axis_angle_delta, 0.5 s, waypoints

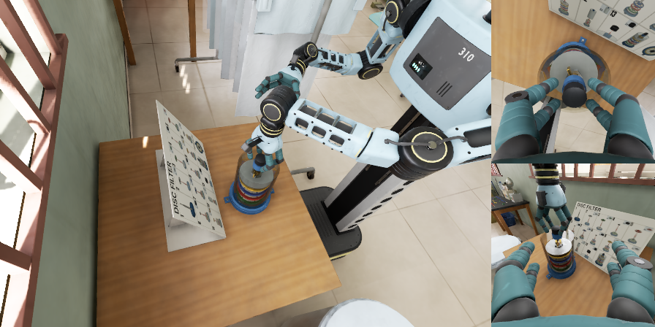R 457 -178 299, 70 65 -29, 68 -73 0, 110, tips 19 -63 131, 19 63 131, -19 63 131, -19 -63 131. L 555 3 238, 0 0 -100, 38 -93 0, 40, tips 19 28 131, 19 -28 131, -19 -28 131, -19 28 131. Base. Camera 808 396 848, -27 -52 -81, -95 28 13

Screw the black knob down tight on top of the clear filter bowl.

right position: 0.0 0.0 0.0; rotation: -0.96 -0.29 -0.03 0.1; gripper: 10.9; thumb: 0.0 0.0 0.0; index: 0.0 0.0 -0.1; middle: 0.0 0.0 0.0; ring: 0.0 0.0 0.0
left position: 0.0 0.0 -0.1; rotation: 0.00 0.00 1.00 66.8; gripper: 4.1; thumb: 0.0 0.0 0.0; index: 0.0 0.0 0.0; middle: 0.0 0.0 0.0; ring: 0.0 0.0 0.0
base: 0.0 0.0 0.0
